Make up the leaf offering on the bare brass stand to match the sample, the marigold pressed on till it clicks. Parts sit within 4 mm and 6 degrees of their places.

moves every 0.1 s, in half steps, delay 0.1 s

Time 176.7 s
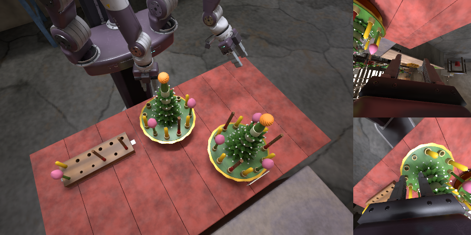C562 R458663372501600497600499506033e428543385 L562649399564568466547500588056e504544430

R411512437497492501500
R413514437497492501500
R413516435499490502500
R413514435499490504500e459510450
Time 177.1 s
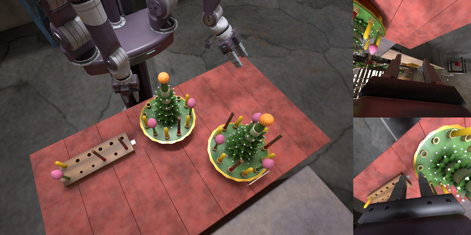C562 R439666359502600497599499512033e422543374 L562649399564568465547500588056e505543430

R412514433499492504500e450512451
R416514432499492502500e447514454
R416514432499490502500
R414516433499490504500
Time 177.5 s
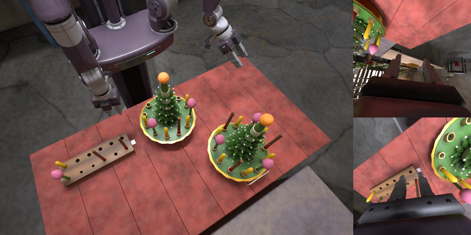C562 R422670345502600498598499519033e412546362 L562649399564568465547500588056e504544430

R412516433499492504500
R413518435499492502500
R415518436499492502500
R413518435499492504500
